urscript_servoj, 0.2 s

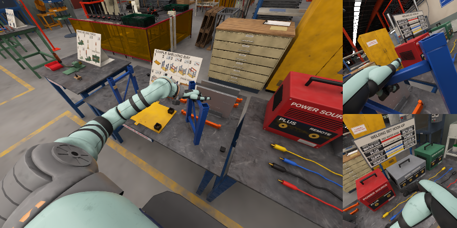R joints 68 138 -44 131 -77 53 -90, 382 -348 1264, 48 66 -57, 59 -73 -34, 81, tips 13 -10 103, 18 89 104, 3 90 105. L joints 32 48 -18 106 88 -62 26, 525 167 988, 7 -48 -88, -85 44 -30, 0, tips 53 -80 67, 18 -33 58, 4 -37 44. Torso joints 277. Base. Head 32 43. Camera 110 44 1404, 55 38 -74, 52 -85 -5
servoj([1.1908, 2.4013, -0.7658, 2.2800, -1.3475, 0.9172, -1.5778]) # right
rq_move(0) # right
set_thumb([0.013, -0.010, 0.103]) # right
set_index([0.018, 0.089, 0.104]) # right
set_middle([0.003, 0.090, 0.105]) # right
servoj([0.5616, 0.8332, -0.3161, 1.8428, 1.5394, -1.0793, 0.4621]) # left
rq_move(255) # left
set_thumb([0.053, -0.080, 0.067]) # left
set_index([0.018, -0.033, 0.058]) # left
set_middle([0.004, -0.037, 0.044]) # left
set_torso([0.277])
set_base([0.000, 0.000, 0.0000])
set_head([0.5523, 0.7572])

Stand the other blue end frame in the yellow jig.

servoj([1.1929, 2.4040, -0.7692, 2.2816, -1.3460, 0.9154, -1.5790]) # right
servoj([0.5255, 0.8566, -0.2975, 1.9046, 1.3894, -1.0725, 0.6442]) # left
set_thumb([0.054, -0.080, 0.067]) # left
set_index([0.018, -0.034, 0.052]) # left
set_middle([0.004, -0.041, 0.044]) # left
